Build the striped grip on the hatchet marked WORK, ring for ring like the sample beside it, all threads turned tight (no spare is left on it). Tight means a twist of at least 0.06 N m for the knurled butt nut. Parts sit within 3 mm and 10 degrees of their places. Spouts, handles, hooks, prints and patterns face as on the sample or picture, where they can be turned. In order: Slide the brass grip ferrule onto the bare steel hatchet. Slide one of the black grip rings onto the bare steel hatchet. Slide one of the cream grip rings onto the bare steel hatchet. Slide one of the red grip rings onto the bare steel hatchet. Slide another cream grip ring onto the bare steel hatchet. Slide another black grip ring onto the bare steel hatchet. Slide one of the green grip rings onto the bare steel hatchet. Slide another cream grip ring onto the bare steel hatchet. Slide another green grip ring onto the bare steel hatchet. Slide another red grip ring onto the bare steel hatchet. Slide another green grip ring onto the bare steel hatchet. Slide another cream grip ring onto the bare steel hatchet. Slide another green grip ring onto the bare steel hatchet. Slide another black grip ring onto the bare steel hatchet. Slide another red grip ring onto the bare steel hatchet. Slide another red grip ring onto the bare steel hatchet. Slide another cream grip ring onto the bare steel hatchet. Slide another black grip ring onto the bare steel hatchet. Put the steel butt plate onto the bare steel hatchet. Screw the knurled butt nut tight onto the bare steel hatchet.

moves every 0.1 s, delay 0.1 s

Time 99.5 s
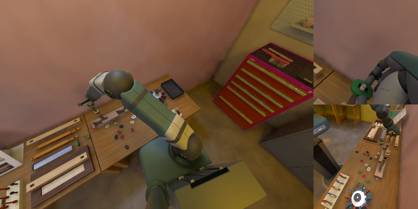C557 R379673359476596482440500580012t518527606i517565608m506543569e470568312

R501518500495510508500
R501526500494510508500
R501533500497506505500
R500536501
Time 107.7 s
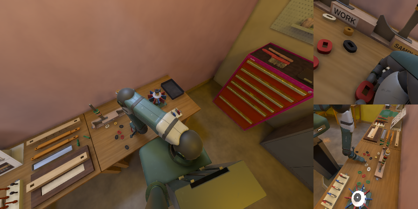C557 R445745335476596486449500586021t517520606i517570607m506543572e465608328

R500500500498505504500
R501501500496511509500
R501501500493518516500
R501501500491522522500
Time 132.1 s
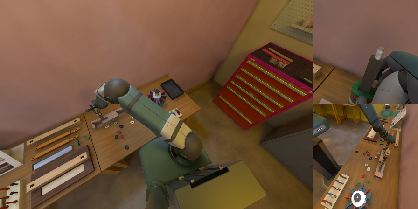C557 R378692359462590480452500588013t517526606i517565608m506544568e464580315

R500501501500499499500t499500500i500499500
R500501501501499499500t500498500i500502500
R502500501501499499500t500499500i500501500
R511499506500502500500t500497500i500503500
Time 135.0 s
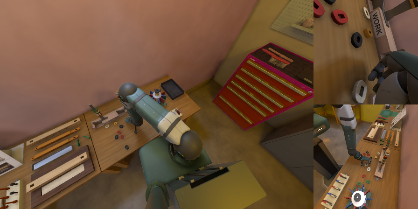C557 R444742355511595530406500533029t516516607i516577607m506544574e468602331

R500509501501499500500t501505499i501495500
Rt500503500i500495500
R500502500t500502500i500495500
Rt500498500i500499500
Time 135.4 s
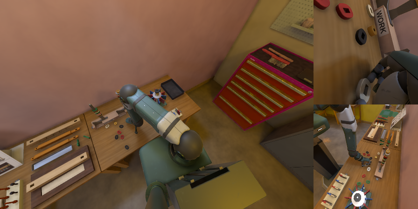C557 R443744355511594532405500531021t516521606i517571608m506544574e468606331

Rt500499500m500500498
Rt500502499i500498499m500500497
Rm500500497
R500501499501499500500m500500497
R499501498505493499500t500501500i500497500
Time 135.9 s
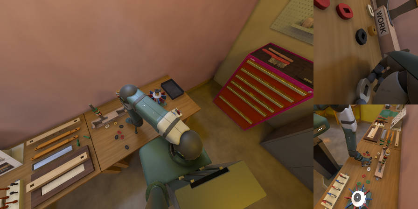C557 R443745355511594532405500531021t516522606i517571607m506544571e468606331

R497500496511487497500m500500498
R495500493520479497500
R494501491526476497500
R494501491524480498500
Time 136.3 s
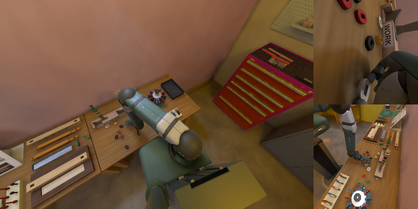C557 R441744354504585553400499509021t516522606i517571608m506544568e466608329

R495500493518486500500i500498500
R497500496510492500500i500499500
R499500499504497500500t500499500i500501500
Rt500496500i500503500
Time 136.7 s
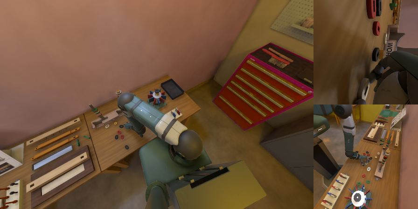C557 R439744352494572570400500491021t516522606i517571608m506544568e464615327

Rt498495501i500505500
Rt499495501i499507499m500500503
Rt500498500i499506499m500500504
Ri499503500m500500504
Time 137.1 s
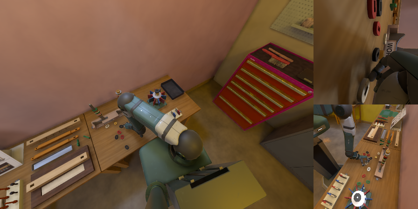C557 R439744352494571570400500491029t515516607i516577607m506544570e464615327

Ri500499500m500500503
hold
Ri500499500
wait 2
R501500500494504500500
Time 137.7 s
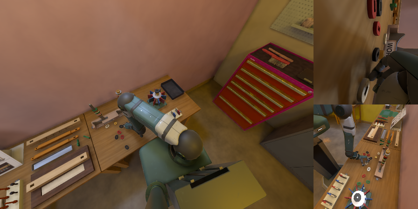C557 R439744352494571570400500491029t516516607i516578607m506544574e464615327

R501499501486509500500
R500499502478516501500
R500499502473522502500
R500498502471528504500
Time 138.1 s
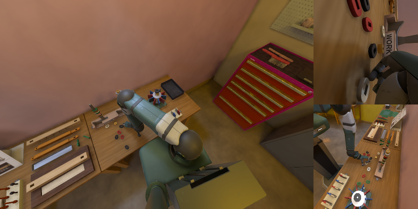C557 R440744352502583556400499504029t516516607i516578607m506544574e464610327

R501498502471532507500
R501499502473535511500
R501499501476537514500t501505500i501495500
R502500501479537516500
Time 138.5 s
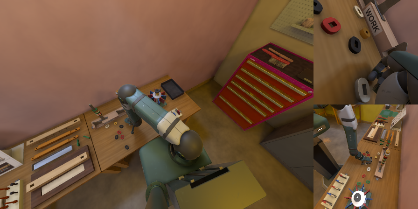C557 R440744351506599510416499554029t516516607i516578607m506544574e467604330

R503501501481537519500t500501500i500499500
R502502500483536522500t500501499i500499499m500500498
R502502499486534525500t500499500i500499500m500500501
R502502499489530526500t500501500i500497500m500500499
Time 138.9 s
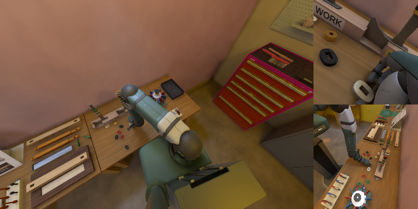C557 R440744350475596488455500590024t516520606i517574607m506544573e469606332

R502502499492525526500t500502500i500496500m500500501
R502502500495518521500t500504500i500495500
R502501500497511515500t501504500i501495501
R500500500499506509500t501504500i501496500
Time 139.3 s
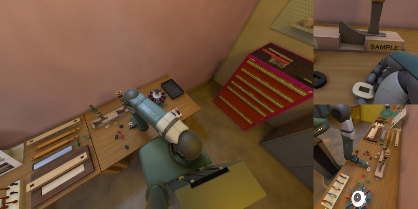C557 R439745350441581492486500599019t517522606i517569607m506544574e469616333

R500500500i501495500
Rt500503500i500495500
Rt500499500i499500500
Rt500500499i500499499m500500499
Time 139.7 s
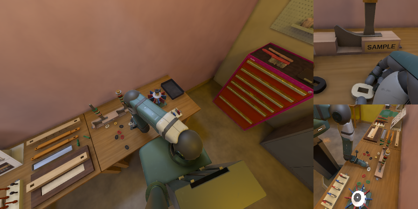C557 R439744350437577494490500599014t517525607i518565608m506544574e470618333

Rm500500497
Rt500503499i501497499
Rm500500497
R500500500500499499500m500500497
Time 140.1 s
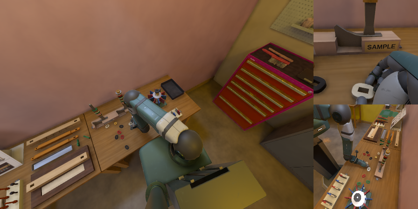C557 R439744350437577493490500599013t517526606i518565607m506544571e470619333

R500500500501496494500
R500501500502492488500t499501500
R499501501504486482500
R499501500505482479500
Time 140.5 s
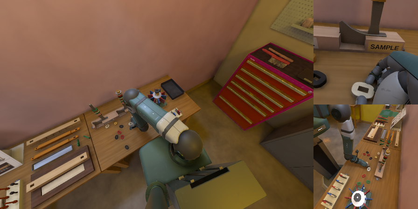C557 R439745350444582491484500599013t518526606i518565608m507544569e469616333

R499501500505483482500
R499500500504487488500
R499490500502493494500
R495477501
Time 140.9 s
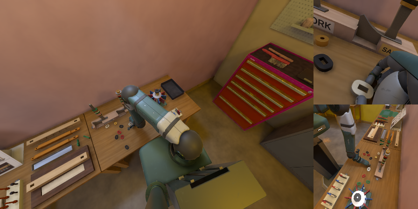C557 R440745350470595487461500592013t518526606i518565608m507544569e469609333

R483464504500499501500
R472457507499499502500
R466455508499499502500
R464454508499498502500
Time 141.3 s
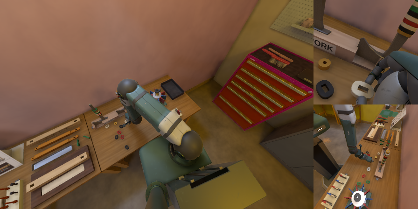C557 R432729352469594486459500591013t517526607i518565608m507544569e469596330

R463453508499498502500
R463453508499499502500
R464453508499499502500
R463453508499499502500
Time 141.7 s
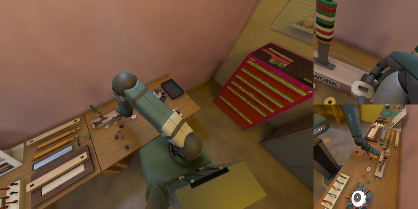C557 R416710356467593484457500590013t517526607i518565608m507544569e470580323

R463453508499499502500
R463454509499499502500
R464454509499499502500
R464453508499500503500
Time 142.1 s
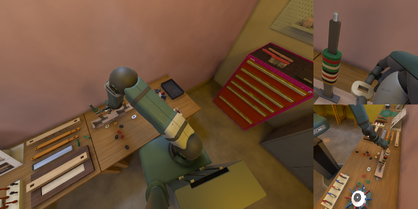C557 R401690360465592483456500590013t517526607i518565608m507544569e472569317

R465454508499500503500
R467457507
R474466506499500501500
R481476505
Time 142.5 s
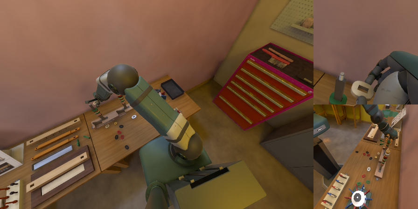C557 R386671363462591481456500590013t517526607i518565608m507544569e474564313

R490488502500500501500
hold
hold
hold
R496501495500499500500
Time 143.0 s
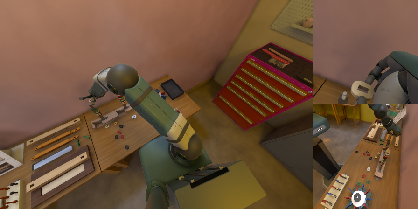C557 R383667364461590481456500590013t517526607i518565608m507544569e474563312

R491501490500498500500
R489501487500497500500
R490501488500497500500
R494502493
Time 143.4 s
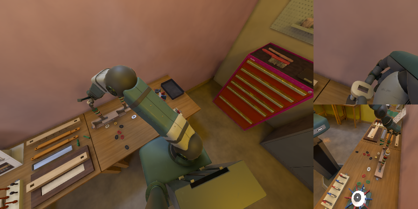C557 R380667361462590480454500589013t517526607i518565608m507544569e473564311

R498503497
R500503499
R500503500
R500504500
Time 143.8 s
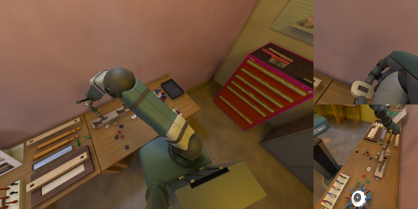C557 R378668359462590479452500588013t517526607i518565608m507544569e472565311

R500506500
R500508500
R500509500501499499500
R501510500
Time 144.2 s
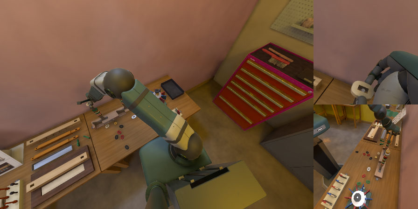C557 R378671359462590479452500588013t517526607i518565608m507544569e471566311

R500511500501499499500t501501499
R500517500
R500524500
R500530500
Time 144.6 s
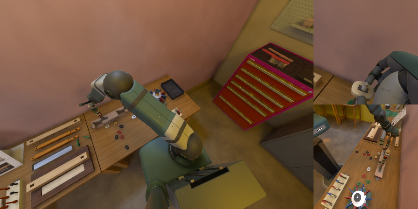C557 R378675359464591480451500587013t517526606i518565608m507544569e469569312

R500532500
R500525500
R501516500
R501508500
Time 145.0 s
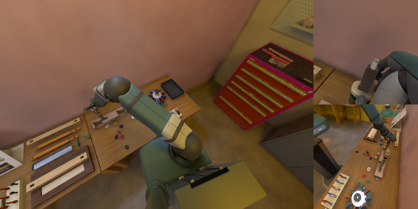C557 R378688359464591480451500587013t518527606i518565608m507544569e465577314

hold
hold
Ri500499500
R500500500500499499500t499500500i500499500
Rt500498500i500502500
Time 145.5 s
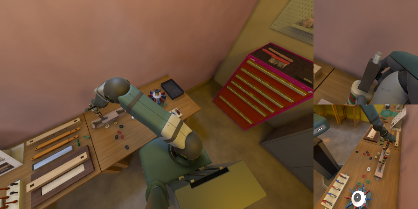C557 R378690359464591480451500587013t518527606i518565607m507544569e465578315

R501500501500499499500t500499500i500501500
R510499506500502500500t500497500i500503500
R522498511500504501500t499495500i499506500
R536503509500504499500t498491501i499511500m500500503
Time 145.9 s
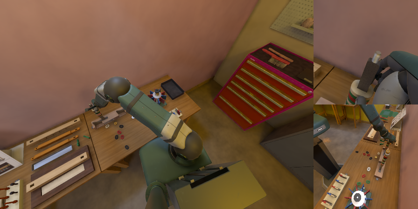C557 R380690360465591480451500587015t518525606i518567607m507544569e466578315

R545512505502501497500i498509500m500500504
R551520500503499495500m500500504
R554525496503498493500m500500503
R555526494503497493500
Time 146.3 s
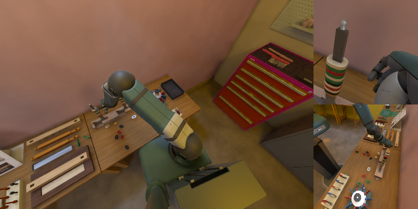C557 R397694362467593483453499588029t516516607i516577607m507543572e470573318

R555527494504497493500
R556528495504497493500
R555528498504498493500
R554529505504499493500
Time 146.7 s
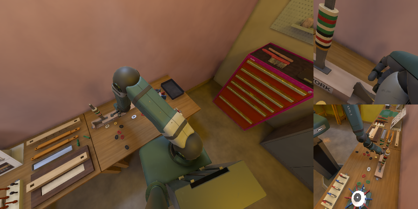C557 R421706359477597487449499586030t516516607i516578607m506543574e474573323

R551531512504499493500
R547532521504500493500
R543532530504501493500
R539532537504502493500
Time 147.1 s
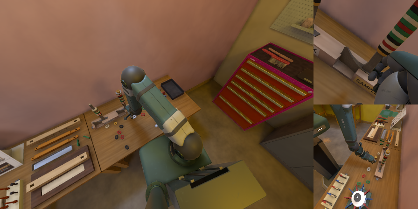C557 R443719363487599493449499586030t516516607i516578607m506543574e478581332

R537532540504501493500
R535531539504501493500
R533529537503501494500
R527523530503501495500
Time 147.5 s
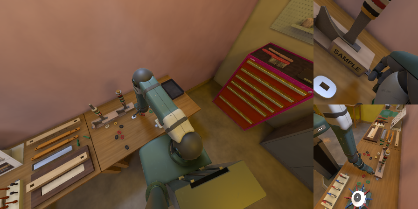C557 R458732379497600498450500587030t516516607i516578607m506543574e486593344

R520516522503500497500
R511508511502500498500
R505502504
hold
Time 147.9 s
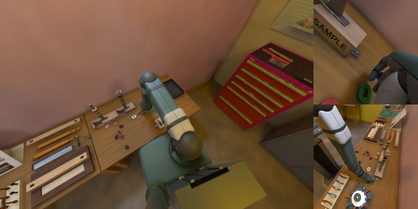C557 R467740388502600501450500587030t516516607i516578607m506543574e491601348

hold
R501503507499503501500
R502507512499505502500
R502509511499504502500
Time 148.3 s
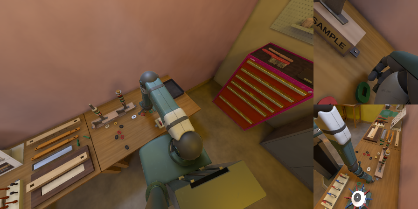C557 R467740389502600501452500588030t516516607i516578607m506543574e492601349

R502509506t500503499i500495500
R501508502500501501500t500504499
R501507500t501506499i501495500
R501505500500500500500i501495500
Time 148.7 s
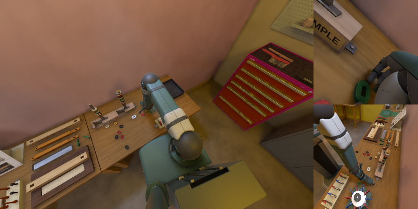C557 R468744392500600500455500590026t516518607i516574608m506543574e493606350

Ri501495500
Rt500498500i500499500
Rt499500500m500500498
Rm500500497
